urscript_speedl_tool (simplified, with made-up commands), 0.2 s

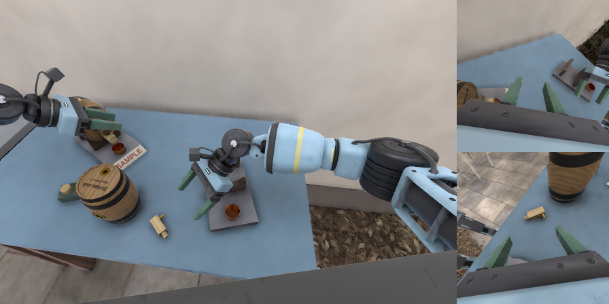R -103 509 253, -63 68 -39, -53 0 85, 90. L -315 374 422, 63 62 47, 63 -4 -78, 44. Base. Camera 594, 0 77 64, 100 0 0

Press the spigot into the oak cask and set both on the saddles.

right: speedl(in_tool([0.065, 0.028, 0.197, 0.31, 0.00, -0.25]), a=5)
right: rq_move(46)
left: speedl(in_tool([0.000, 0.000, 0.000, 0.00, 0.00, 0.00]), a=5)
left: rq_move(154)
set_base([0.000, 0.000, 0.00])
